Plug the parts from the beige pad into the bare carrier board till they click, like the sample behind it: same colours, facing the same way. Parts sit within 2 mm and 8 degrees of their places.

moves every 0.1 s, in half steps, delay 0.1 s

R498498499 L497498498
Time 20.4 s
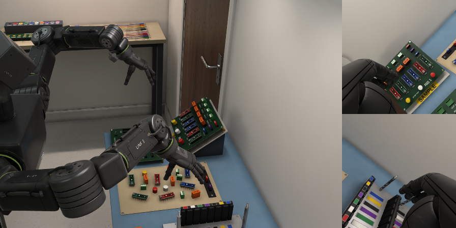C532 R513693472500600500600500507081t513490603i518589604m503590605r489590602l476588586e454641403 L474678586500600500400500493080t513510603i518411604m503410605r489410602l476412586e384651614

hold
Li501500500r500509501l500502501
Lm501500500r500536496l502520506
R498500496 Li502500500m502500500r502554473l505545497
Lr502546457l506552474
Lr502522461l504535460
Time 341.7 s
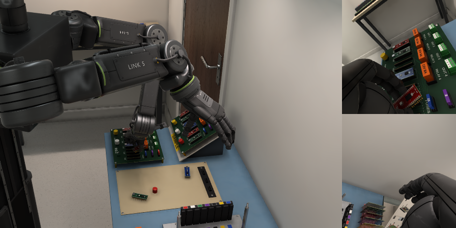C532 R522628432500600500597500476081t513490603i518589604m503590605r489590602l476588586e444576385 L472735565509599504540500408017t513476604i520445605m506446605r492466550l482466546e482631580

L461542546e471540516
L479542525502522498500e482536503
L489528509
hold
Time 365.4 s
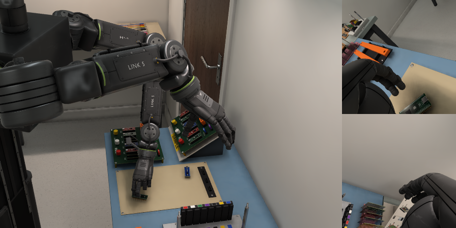C532 R522628432500600500597500476081t513490603i518589604m503590605r489590602l476588586e444576385 L478743511500600500523500597040t512487605i520434606m505435605r492466555l482467550e484638574

hold
hold
L500514500t500497500i500503500m500503500
L500528502500502500500t500494500i500506500m500505500
L500536502m500505500
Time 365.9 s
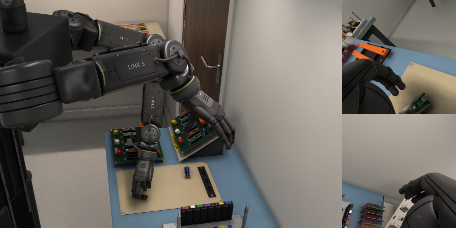C532 R522628432500600500597500476081t513490603i518589604m503590605r489590602l476588586e444576385 L479745511500600500524500597037t512486605i520436606m505436605r492466555l482467550e483640573

L498534502t500495500i500506500m500505500
L498526500t500495500i500506500m500505500
L498516500t500495500i500506500m500505500
Lt500495500i500506500m500505500
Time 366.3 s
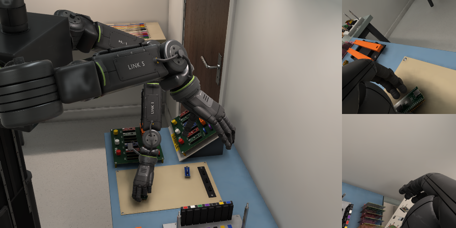C532 R522628432500600500597500476081t513490603i518589604m503590605r489590602l476588586e444576385 L479750511500600500525500597024t512480605i520443606m505443605r492466555l482467550e481644573

Lt500495500i500506500m500505500
Lt500495500i500506500m500505500
Lt500499500i499501500m500503500
Lt500493498i499503499m500502499
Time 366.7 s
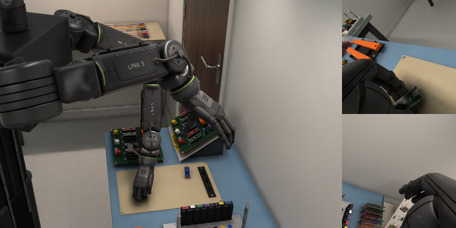C532 R522628432500600500597500476081t513490603i518589604m503590605r489590602l476588586e444576385 L479750511500600500524500597018t513478605i521448606m505447606r492466555l482467550e481644573

Lt501491497i499504498m500502498r500500497l500500498
L498490502t501490497i499506498m500504498
L498470502
L495444512500496498500r500500498l500500498
